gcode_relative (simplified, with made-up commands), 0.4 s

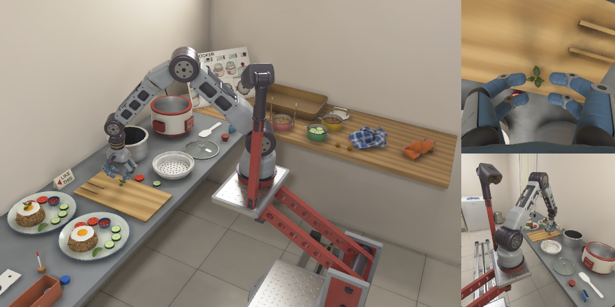R 767 291 51, 0 1 -100, 96 28 0, 32, tips 18 -24 131, 18 24 130, -18 23 130, -18 -23 130. Base. Camera -320 1442 1183, 37 -75 -55, -88 -47 4

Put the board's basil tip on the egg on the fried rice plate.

G91 G1 X0.8 Y-3.0 Z-11.5 A-0.4 B0.2 C-0.3 S32.4
